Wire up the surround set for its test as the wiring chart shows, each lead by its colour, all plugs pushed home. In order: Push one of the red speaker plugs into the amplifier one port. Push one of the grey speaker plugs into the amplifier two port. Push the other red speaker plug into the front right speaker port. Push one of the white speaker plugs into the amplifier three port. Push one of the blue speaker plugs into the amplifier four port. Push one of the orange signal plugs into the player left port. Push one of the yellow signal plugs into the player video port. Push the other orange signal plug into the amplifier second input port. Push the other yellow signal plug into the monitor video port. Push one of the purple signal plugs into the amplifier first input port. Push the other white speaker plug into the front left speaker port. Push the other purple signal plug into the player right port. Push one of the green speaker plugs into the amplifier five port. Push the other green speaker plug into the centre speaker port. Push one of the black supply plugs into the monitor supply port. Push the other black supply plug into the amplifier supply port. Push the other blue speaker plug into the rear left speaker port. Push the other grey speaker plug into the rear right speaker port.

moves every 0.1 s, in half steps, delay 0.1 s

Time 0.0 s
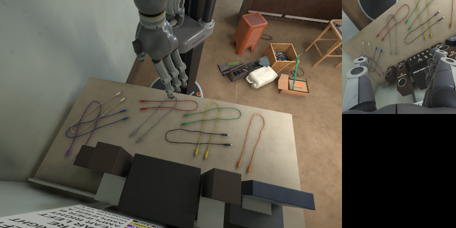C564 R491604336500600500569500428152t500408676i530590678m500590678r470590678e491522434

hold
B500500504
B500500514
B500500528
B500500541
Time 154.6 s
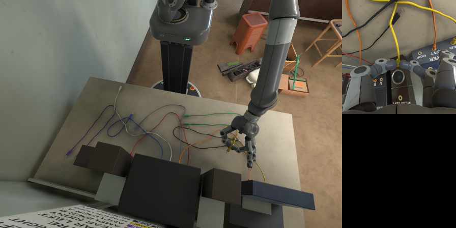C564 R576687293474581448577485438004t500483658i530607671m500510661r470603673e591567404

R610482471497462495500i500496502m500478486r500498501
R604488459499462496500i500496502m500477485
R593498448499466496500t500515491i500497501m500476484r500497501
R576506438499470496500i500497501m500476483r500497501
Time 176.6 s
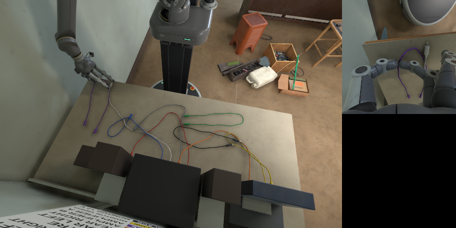C564 R380708407515598485593481468007t500483657i530615665m500513659r470616664e415563459

Rt500495500m500506500r500505495
Rt500499500i500503497m500501500r500505495
hold
hold
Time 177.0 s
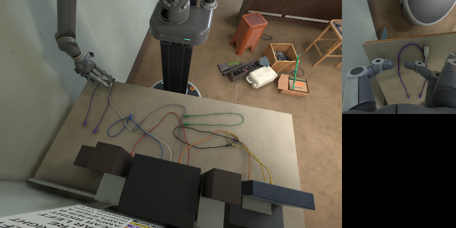C564 R380708407515598485593481468023t500476658i530623659m500522660r470623658e415563459

Ri500504497
hold
Ri500503497
R500498500
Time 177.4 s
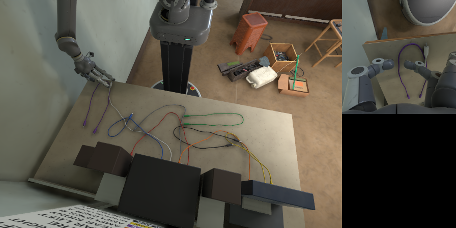C564 R380708407515598485593481468022t500477658i530624657m500522660r470624657e415563459

R500492500
R502482500
R502474500
R500468500
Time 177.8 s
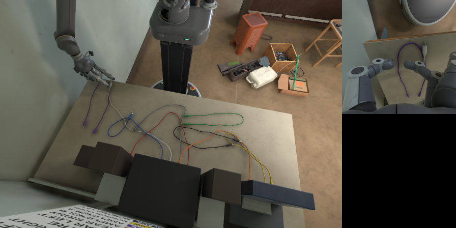C564 R380705407515598485593481468022t500477658i530625657m500522660r470624657e415562459

R500468500
R500478500
R500488500
R500494500
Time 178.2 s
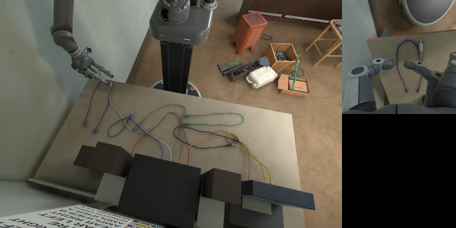C564 R380700407515598485593481468022t500477658i530625657m500522660r470625657e417557459

R500498500
hold
hold
R501494494
R504484484498500501500
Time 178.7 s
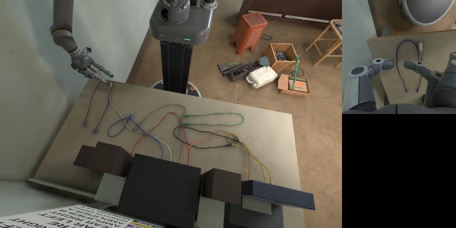C564 R380699407515598485593481468022t500477658i530625657m500522660r470625657e418557460

R507468461493500504500
R512456439488502505500
R518452414486504507500
R521456396484504508500
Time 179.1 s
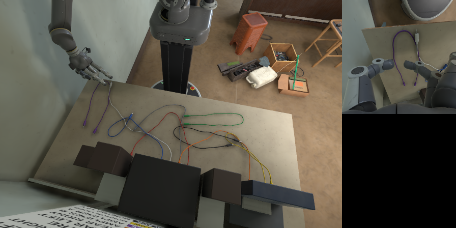C564 R381693398512597480593482468022t500477658i530625657m500522660r470625657e419552459

R523468386479504509500
R524478382477504511500
R524492382479504511500
R525502378479502511500
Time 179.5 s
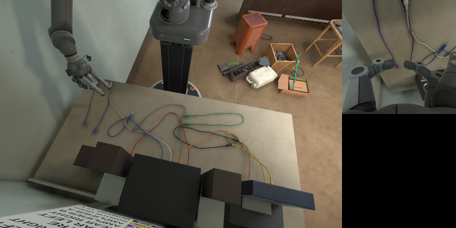C564 R385686377506595469593484467022t500477658i530625657m500522660r470625657e421548453

R523516378477502511500
R521528384477504509500
R521538394479504509500
R519546404481502510500
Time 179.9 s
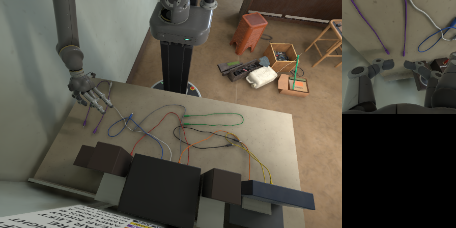C564 R391688347497588453593486467022t500477658i530625657m500522660r470625657e418552439

R516546426486502509500
R510542449490502506500
R505528470
R503516486497500503500
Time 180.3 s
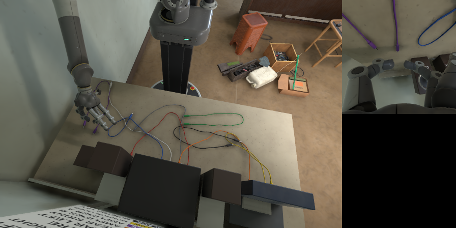C564 R394697330491582444593487467022t500477658i530625657m500522660r470625657e415560424

hold
hold
hold
R499510498
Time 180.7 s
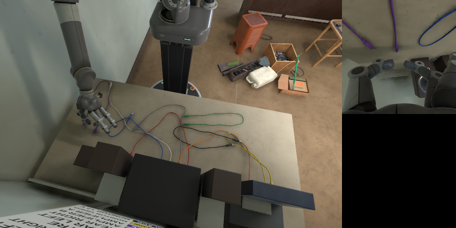C564 R394699328490581443594488467022t500477658i530625657m500522660r470625657e415561422

R497522495500498500500
R494538490500496500500
R493550486500494500500
R496550489
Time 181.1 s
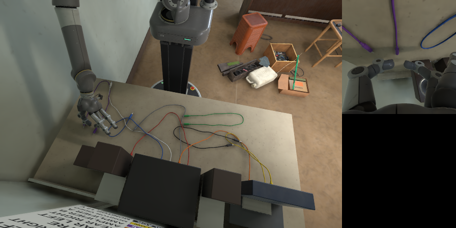C564 R393704327491581443594488468022t500477658i530625657m500522660r470625657e414567421

R499540496
R500524500
R500512500
R498504500
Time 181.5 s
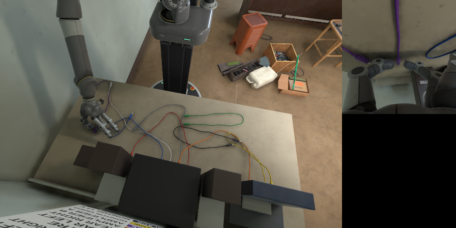C564 R393713325492581442595488470022t500477658i530625657m500522660r470625657e412575420

hold
hold
R500504502t500504500m500496500
R501508504t500505500m500495500
R501508504m500495500
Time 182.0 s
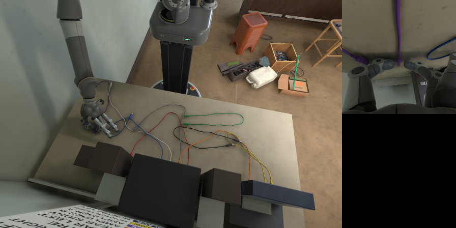C564 R393713325492581442595488470020t500477658i530625657m500521660r470625657e412576419

Rt500503500m500495500
Rt500502500m500495500
Rt500502500m500495500
Rt500503501m500501500
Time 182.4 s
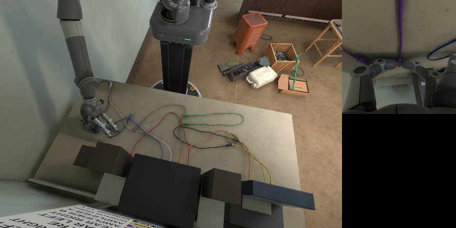C564 R392714326492581442595489470010t500482657i530625657m500515660r470625657e412576420

Rt500503501m500502500
Rt500503501
Rt500504501
hold
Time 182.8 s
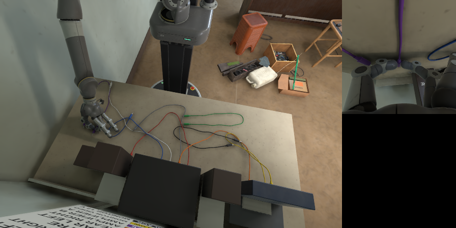C564 R392714326492581443595489470007t500484657i530625657m500515660r470625657e412576419

Rt500504501
Rt500501499i500499501m500494497r500499501
Ri500496504r500497503
Ri500494505
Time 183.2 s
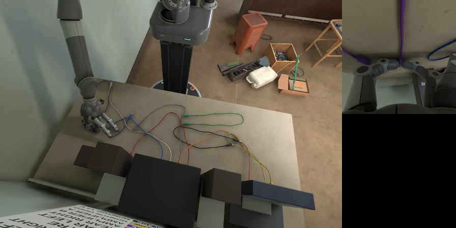C564 R392714326492581443595489470005t500487658i530625657m500516660r470624657e412576420

R504502499t500502499m500494498r500495504
R504494501t500503499r500494505
R502486500i500494504m500494497r500493505
R500468500t500505498i500494505m500493497r500494504
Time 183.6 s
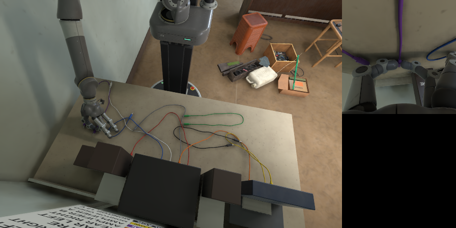C564 R393713326492582443595488470005t500486657i530620661m500514660r470620661e412576420

R500454500t500505497i500493505m500492496r500494505
R500448500t500506497i500492505m500491496r500494504
R500452500i500492505m500490495r500492505
R500466498i500492505r500492505
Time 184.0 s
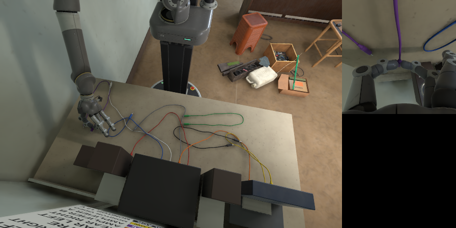C564 R393705326492581443595488470005t500486658i530611667m500514660r470612667e413568421

R500482498t500507496i500492505r500492505
R502494500i500492505r500492505
Ri500492504r500491504
hold
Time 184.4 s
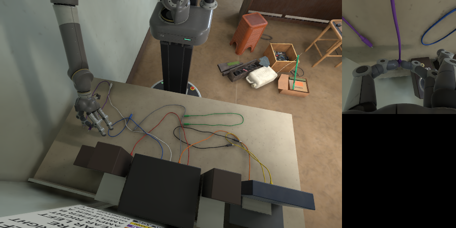C564 R393700326492581443595488470005t500486658i530602673m500514660r470603673e414564423

Ri500496502r500495502
hold
R499500496 B498500500
R498500491i500498501 B496500500
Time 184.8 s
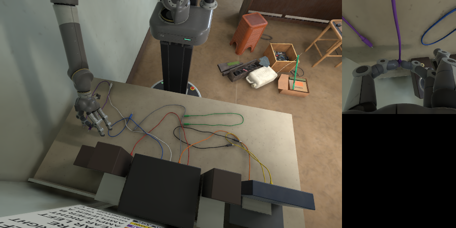C564 R393700326492581443595488470005t500486658i530596676m500514660r470595676e414564423

R497498487 B493500500
R496498481 B491500500
R495500476 B488500500
R496500474 B487500501
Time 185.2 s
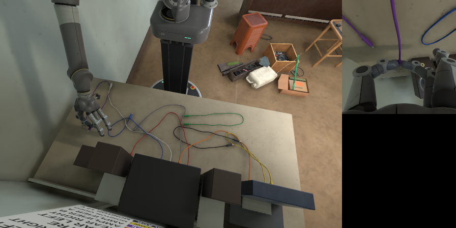C564 R392699325492581442595488470005t500486658i530595676m500514660r470595676e415565424

R494500474 B486500501
R492498471 B486500500
R494500472 B486500500
R495500476 B487500500
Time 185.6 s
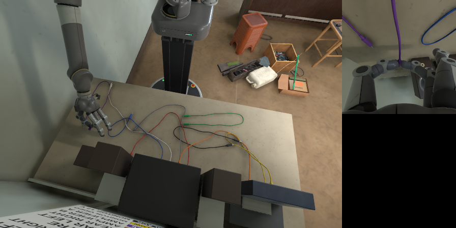C564 R392699325492581443595488470005t500486658i530595677m500514660r470595676e416567426

R495500478 B489500500
R496498483 B491500500
R499500487 B493500500
R499500494 B496500500
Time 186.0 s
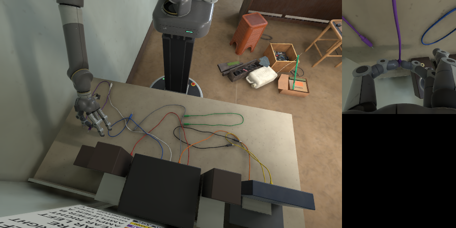C564 R393700325492581443595488470005t500486658i530595677m500514660r470595676e418569428

R499500498
hold
hold
hold
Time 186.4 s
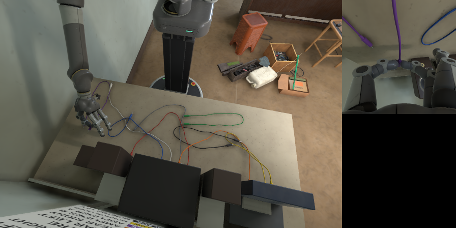C564 R393700325492581443595488470005t500486658i530595677m500514660r470595676e418570428

R506496508
R515492516502500500500
R531484534506498501500
R549474553510498500500
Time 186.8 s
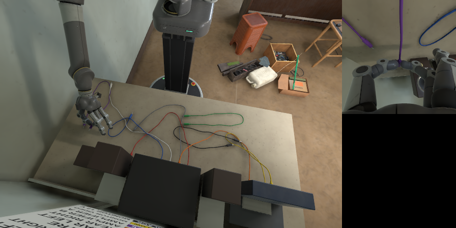C564 R395698328492582443595489470005t500486658i530595677m500514660r470595676e419567428

R566466569512498501500m500489494
R578464578514498501500t500509495m500487493
R588466580516498500500t500510494m500484492
R593468576518498500500t500511493m500482490
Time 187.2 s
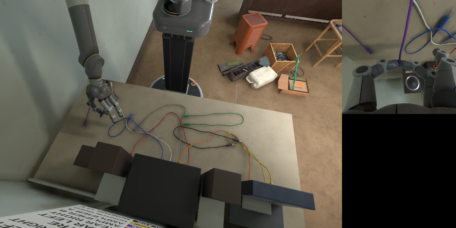C564 R410691344492587451595492471004t500486658i530595677m500514660r470595676e428548426

R598470571520498503500t500513492m500480488
R602472565520496503500t500514491m500478486
R604472557520496503500
R602474553518498502500m500477486
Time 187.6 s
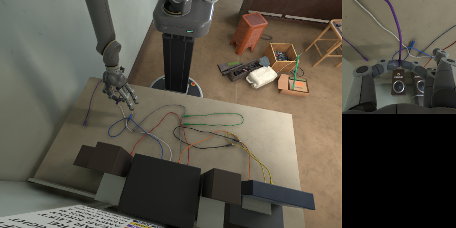C564 R432685359491592462596498472004t500486658i530595677m500514661r470595676e446530418

R595478541516500502500t500515490e597454463
R588482529514500503500e590466466
R581486521511498505500
R575488514509498504500
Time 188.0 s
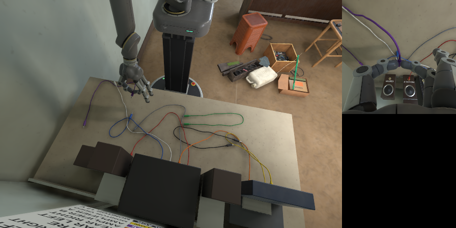C564 R452680368489595472596503473004t500486658i530595677m500514661r470595676e467519410

R570490506507500504500t500513491i500499500m500479487r500499501
R567490502507500504500t500514490m500478486
R564490497507498506500t500512492m500481489
R562492492505498505500t500511493m500483490r500499500
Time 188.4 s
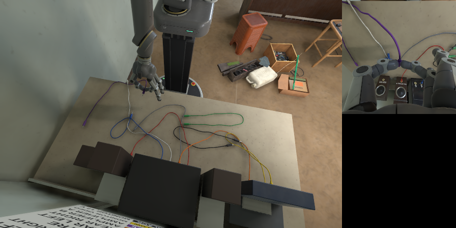C564 R467678369486596476596508474004t500486658i530594677m500514661r470594677e486515404

R559494485501500504500t500508495i500499500m500488493r500498501
R558494483501500506500r500499500
R558494481501498506500t500509494i500501500m500486492r500501500
R560496473501498506500t500511493m500484490
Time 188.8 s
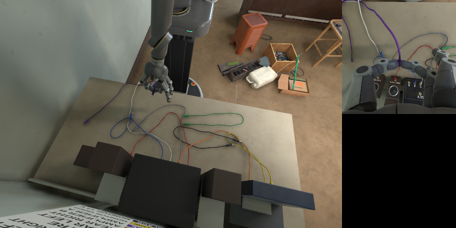C564 R480676366482596477596512474004t500486658i530593677m500514661r470593677e505514401

R557498468498498508500t500508495i500500501m500487493r500500499
R556498464496498507500i500499500r500499500
R557500458496498507500t500510493m500485491r500500499
R560502448494496509500t500512492i500501499m500483489
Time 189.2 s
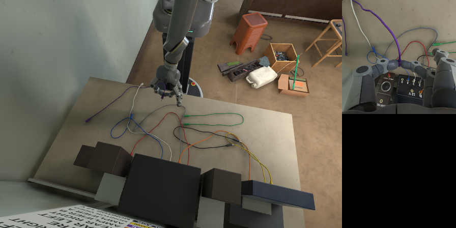C564 R493676359478594475596516475004t500486658i530593677m500514661r470593677e524516400

R561502441492496508500t500513491m500480487
R565504427491496510500t500515490m500478486r500501500
R566506411489496512500
R567510399487496511500
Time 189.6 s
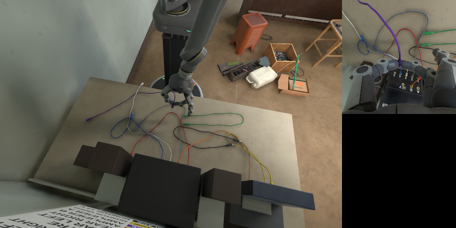C564 R506676344472591469595522477004t500487658i530594676m500514661r470594676e546523401

R564512394485494511500
R555514392485494511500
R549518390485494511500
R540524390486494509500
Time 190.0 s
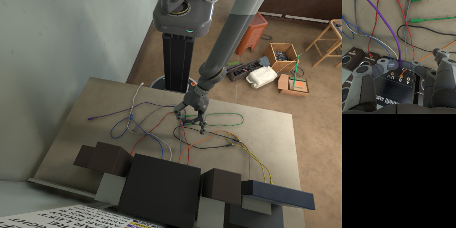C564 R519679320466585459594527478004t500487658i530594676m500514661r470594676e569540402

R532526392488494507500e544594480
R517524403490494506500e525582473
R505520417493496504500e506564466
R495516433
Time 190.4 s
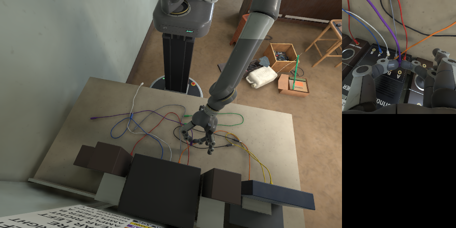C564 R526684297463579452593531479004t500487658i530594676m500514661r470594676e579560398

R489514450
R487506466
R492502482t500514490
R496500493t500511492i500499501m500483490r500498501
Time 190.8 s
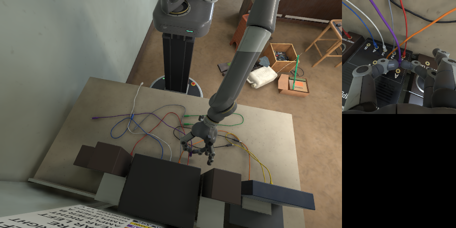C564 R525687287463579451593531479004t500487658i530594676m500514661r470594676e577568392

Rt500508495i500497501m500488494r500497501
Rt500507495i500498501m500489494r500499501
Ri500499500
Ri500504499r500503499
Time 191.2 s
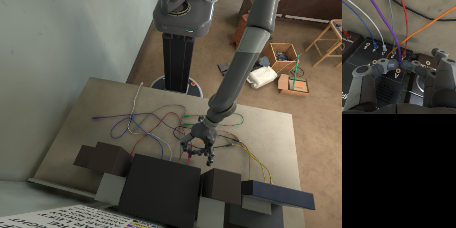C564 R524687287463579451593531479004t500486658i530592677m500514661r470593677e577568391

Ri500514493r500514493
hold
Ri500513492r500513493
Ri500513492r500513492
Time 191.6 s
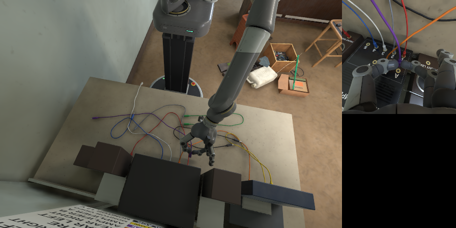C564 R524687287463579451593531479004t500486658i530604672m500514661r470605671e576568391

Ri500513491r500513491
Ri500512491r500512491
Ri500511491
Rr500508493
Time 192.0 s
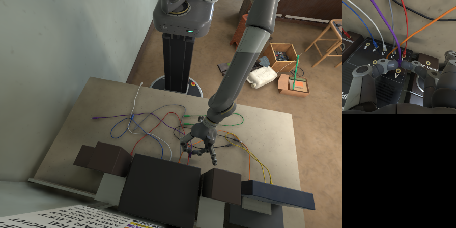C564 R524687287463579451593531479004t500486658i530619662m500514661r470619662e576568391

hold
hold
R497500493
R495500485500498500500
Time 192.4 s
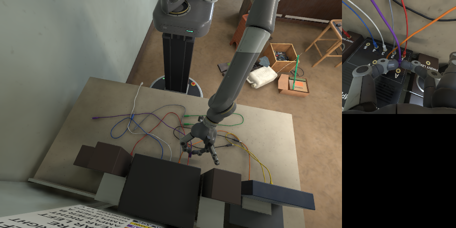C564 R524687287463579451593531479004t500486658i530624657m500514661r470625656e576568391

R490498471502496500500
R488498462504496499500
R490498465
R492498471500498498500
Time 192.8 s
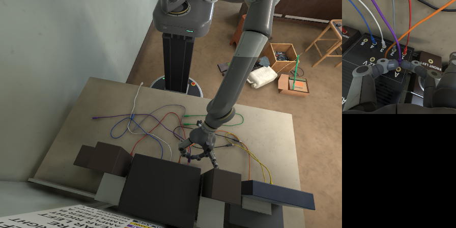C564 R522687280464580452593531482004t500486658i530625657m500514661r470626656e573569387

R496498483
R498498491
R497500497
R498500500
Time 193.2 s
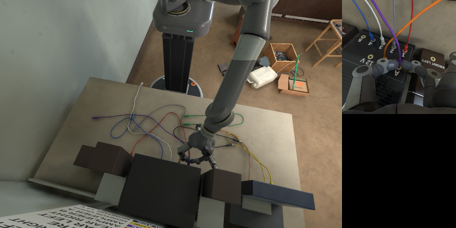C564 R522686277465580451594531483004t500486658i530625657m500514661r470626656e570570384

hold
hold
R500500498
R499500496
R496500491
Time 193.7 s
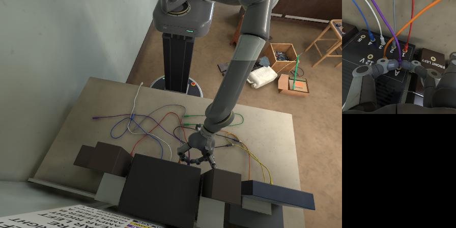C564 R522686276465580451594530483004t500486658i530625657m500514661r470626656e570570384

R496500489502498500500
R499498487502496500500
R496498489500496500500
R496498489500496500500
